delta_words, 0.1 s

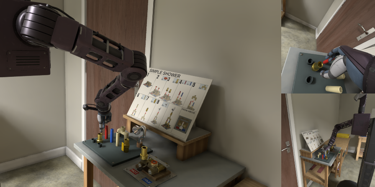R -166 433 1061, 0 100 0, -9 0 100, 38, tips 12 14 104, 20 65 105, 5 65 106, -8 34 55, -18 33 50. Base. Camera 513, 1 23 97, 100 -6 0

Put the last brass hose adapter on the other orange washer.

R left 7 down 9 away 6 ccw 3 close 1t500500500m500500500r500501499l501500500
